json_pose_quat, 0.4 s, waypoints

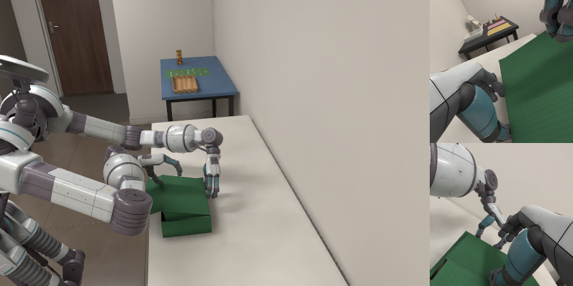R 604 45 174, 50 -1 -87, 87 -1 50, 75, tips 21 13 153, 34 108 155, 9 108 155. L 782 44 76, -16 -13 -98, -12 99 -11, 61, tips 22 -17 153, 35 -98 154, 9 -99 154. Base. Camera 636 -1301 1041, 12 88 -47, 99 -15 -3
{"right": {"position": [0.604, 0.045, 0.174], "rotation": [0.184, 0.689, 0.678, 0.180], "gripper": 0.075, "thumb": [0.021, 0.013, 0.153], "index": [0.034, 0.108, 0.155], "middle": [0.009, 0.108, 0.155]}, "left": {"position": [0.782, 0.044, 0.076], "rotation": [0.086, 0.056, -0.993, 0.061], "gripper": 0.061, "thumb": [0.022, -0.017, 0.153], "index": [0.035, -0.098, 0.154], "middle": [0.009, -0.099, 0.154]}, "base": [0.000, 0.000, 0.000]}

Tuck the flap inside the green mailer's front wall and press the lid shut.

{"right": {"position": [0.621, 0.044, 0.167], "rotation": [0.193, 0.686, 0.675, 0.189], "gripper": 0.070, "thumb": [0.022, 0.022, 0.153]}, "left": {"position": [0.780, 0.044, 0.076], "rotation": [0.088, 0.054, -0.993, 0.062], "thumb": [0.026, -0.016, 0.154], "index": [0.036, -0.097, 0.154]}}
